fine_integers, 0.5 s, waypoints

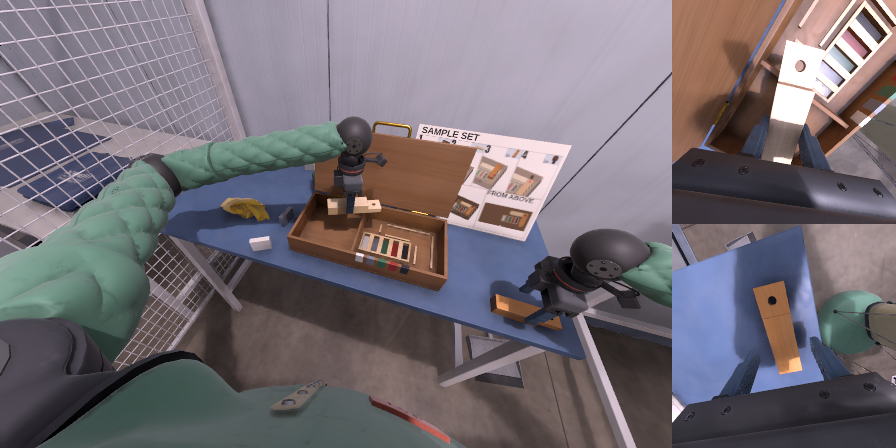R 444 -396 61, 0 0 -100, -99 16 0, 70. L 630 76 131, -1 1 -100, -96 -28 0, 39. Base. Head 12 48. Camera 138 13 590, 66 14 -74, 20 -98 0
44375,-39600,6130,-20304,23969,19,7000,63034,7557,13097,-25147,18768,153,3914,0,0,0,2017,8302

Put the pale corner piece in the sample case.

44335,-39573,6069,-20302,23962,14,7000,64258,-8544,11609,-21362,22999,88,3000,13,-3,-1,2024,8296
